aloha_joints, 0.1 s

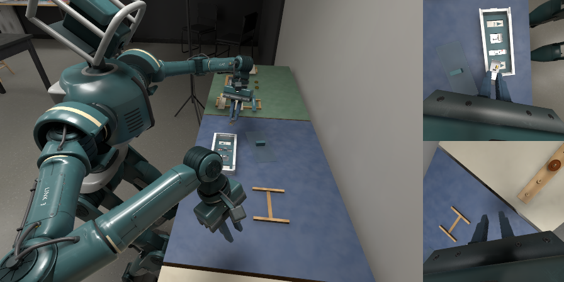R joints 86 71 -78 120 -105 88 -92, 449 -320 135, 34 -8 -94, -61 -78 -15, 24. L joints 72 52 -60 105 -80 97 -55, 430 194 133, -10 -32 -94, -95 31 0, 11. Torso joints 316. Base. Camera 433 -629 645, -9 78 -62, 99 12 0
[1.259, 0.907, -1.044, 1.830, -1.399, 1.696, -0.966, 0.10, 1.505, 1.236, -1.362, 2.099, -1.834, 1.544, -1.611, 0.22, 0.316, 0.000, 0.000, 0.000]

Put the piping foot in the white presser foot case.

[1.260, 0.903, -1.044, 1.828, -1.399, 1.699, -0.973, 0.00, 1.505, 1.236, -1.362, 2.099, -1.834, 1.544, -1.611, 0.22, 0.316, 0.000, 0.000, 0.000]
